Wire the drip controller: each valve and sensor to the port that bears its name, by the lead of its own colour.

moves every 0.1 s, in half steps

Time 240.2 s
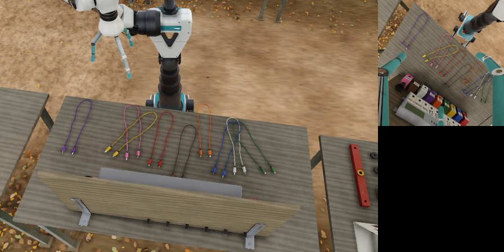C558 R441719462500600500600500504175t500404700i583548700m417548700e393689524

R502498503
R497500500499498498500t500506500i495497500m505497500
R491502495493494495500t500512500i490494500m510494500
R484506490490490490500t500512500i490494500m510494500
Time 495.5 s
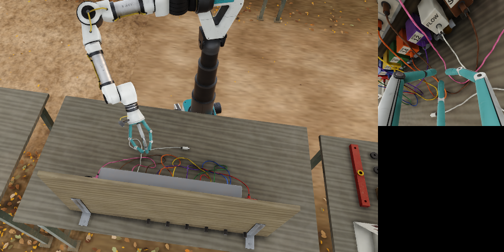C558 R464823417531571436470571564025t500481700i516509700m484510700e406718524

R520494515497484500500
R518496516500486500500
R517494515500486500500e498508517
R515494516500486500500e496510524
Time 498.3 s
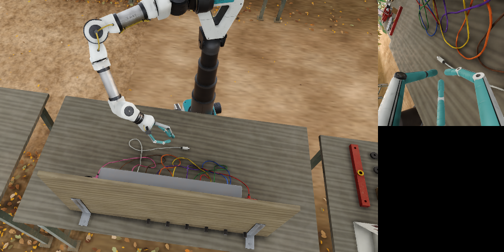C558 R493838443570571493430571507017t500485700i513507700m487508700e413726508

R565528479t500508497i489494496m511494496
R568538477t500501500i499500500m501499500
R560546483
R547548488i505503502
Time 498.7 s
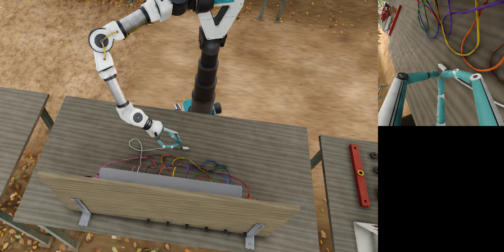C558 R504844439571571494430571507009t500488699i509505699m491505699e418731500

R532548495
R519542498m499501500
R511534501
R507522502
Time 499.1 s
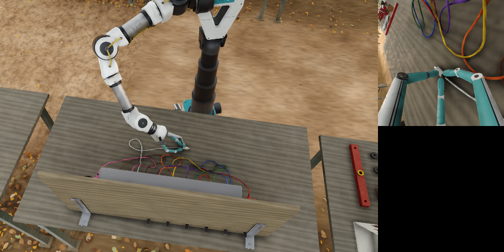C558 R508852437571571494430571507012t500488699i511506700m489506700e422737497

hold
hold
hold
Rt500490500i481490491m519490491
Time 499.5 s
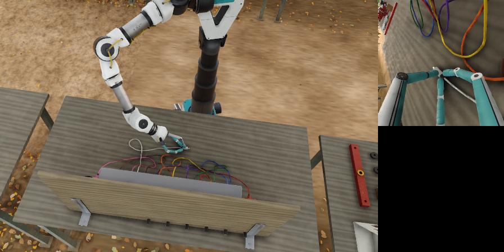C558 R508853437571571493430571507012t500487700i511505699m489505699e423738496

Rt500485500i478489490m522489490
Rt500486499
Rt500498499i482498493m518498493
R501496502t500506500i482501494m518500494
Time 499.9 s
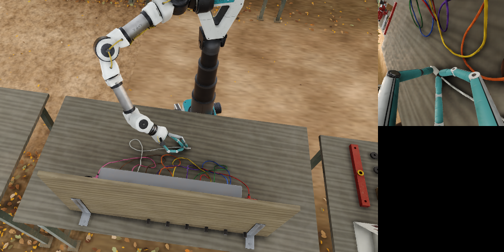C558 R508854438570571493430571507016t500473699i508498697m493498697e423738496

Rt500507501
hold
R501498502500498500500
hold
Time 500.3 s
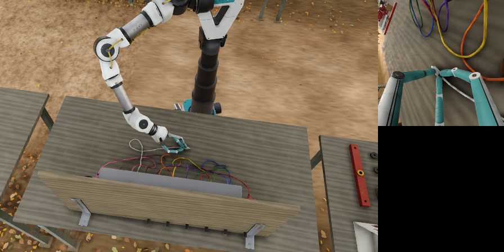C558 R508854437570571494430571507011t500480700i507500697m493499697e423738496

hold
hold
R501478502
R497456500
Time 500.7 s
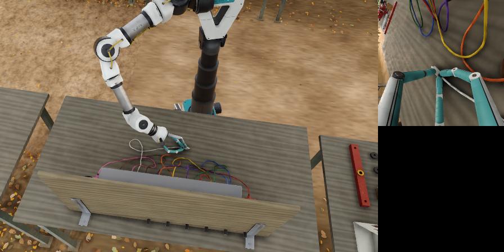C558 R508853437571571494430571506011t500480700i507500697m493499697e423738496

R488430494500504500500e479456512
R478414492501510502500
R465400485501522502500
R452396482501532504500
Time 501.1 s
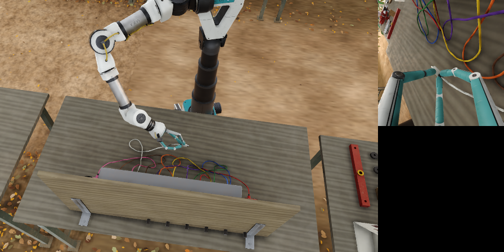C558 R505841435570571490430570510011t500480700i507500697m493499697e418729500

R444402481501542507500
R440412482502546509500
R441422480503548510500
R443430479507546512500
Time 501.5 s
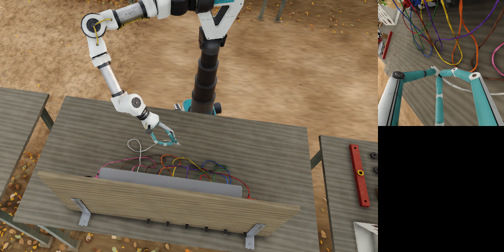C558 R494826431561575474431567529011t500480700i507500697m493499697e410720512

R444438481507546512500
R444444481510548513500
R444448481509548511500
R444448478507548509500
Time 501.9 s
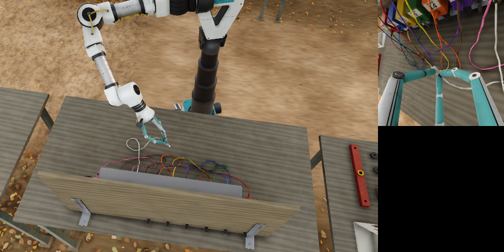C558 R483817426548580462438561550011t500480700i507500697m493499697e407717521

R445452475505548506500
R445452475502548503500
R445454475497550500500
R446456474495550497500
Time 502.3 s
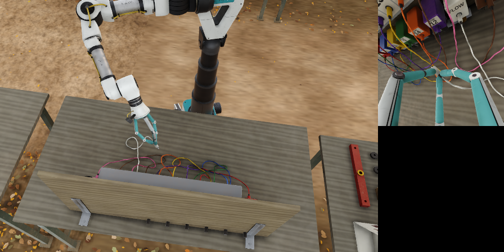C558 R472809421534581452453558566011t500480700i507500697m493499697e405717527

R446458471492548496500
R447460468489548496500
R445462462486548496500
R442464459485548497500
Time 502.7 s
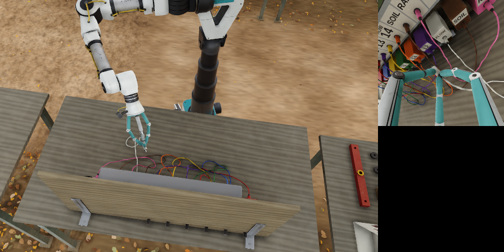C558 R461802414521577440474563573011t500480700i507500697m493499697e404717531

R440466450485548497500
R440468440486548498500
R442474426489548499500
R445480414493546501500
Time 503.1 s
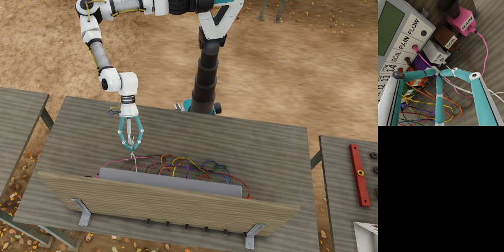C558 R450797404504572431496570572011t500480700i507500697m493500697e405716527

R454488409496536501500
R465494413498524501500
R477500429498514501500
R486502447
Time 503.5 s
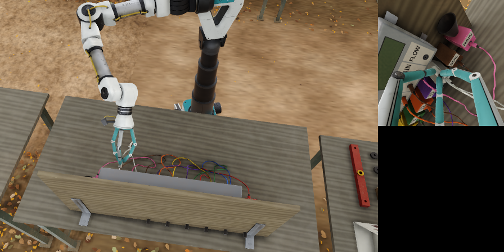C558 R442796389492571430508570571011t500480700i507500697m493500697e409714515

R495502471
R500500487
hold
R502496503
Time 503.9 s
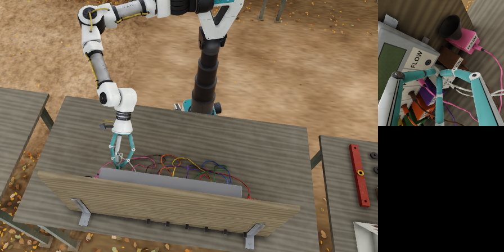C558 R440797384491571430508571570011t500480700i507500697m493500697e411714511

hold
hold
hold
hold
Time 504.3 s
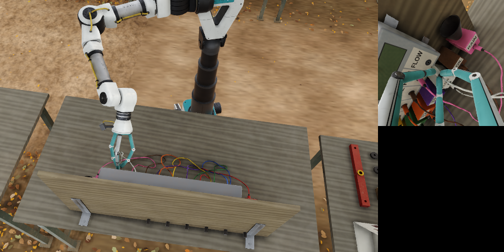C558 R440797384491570430508571570011t500480700i507500697m493500697e411714511

hold
hold
hold
R501498494
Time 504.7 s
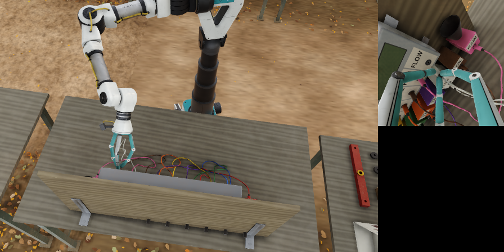C558 R440797384491570430508571570011t500480700i507500697m493500697e411714511

R500500487
R499500480502500499500
R500498477
R499496480
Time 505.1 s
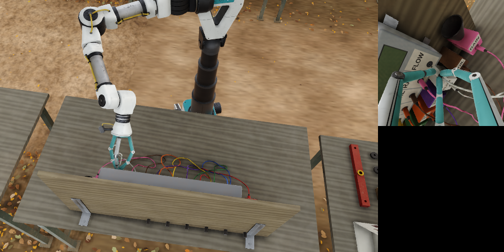C558 R440797381491571430509570570011t500480700i507500697m493500697e412713508

R500494484
R502492483
R502488480
R503486478
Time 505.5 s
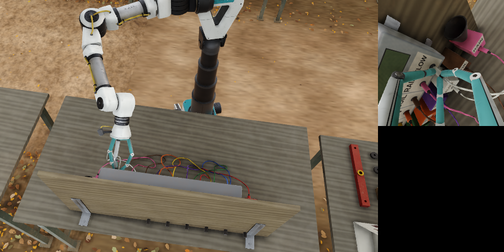C558 R440797378491571430509570571011t500480700i508502697m493502697e413713506

R502486473
R502486470498500501500
R502486468
R500486464t500501500
